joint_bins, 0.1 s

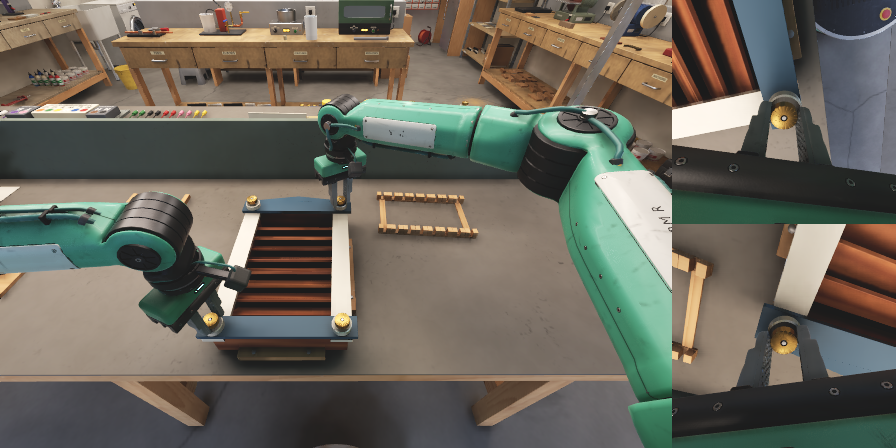R joints 97 11 -101 70 -81 83 29, 684 -8 99, 1 -1 -100, -47 88 -1, 25. L joints 94 58 -93 142 92 -89 -29, 362 214 100, -1 0 -100, -92 38 1, 25. Torso joints 605. Base. Head 0 44. Camera 138 2 540, 72 0 -70, 0 -100 0

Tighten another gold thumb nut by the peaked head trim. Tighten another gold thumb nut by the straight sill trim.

129 128 127 128 129 127 170 0 128 128 129 128 128 128 85 0 128 128 128 128 128 128
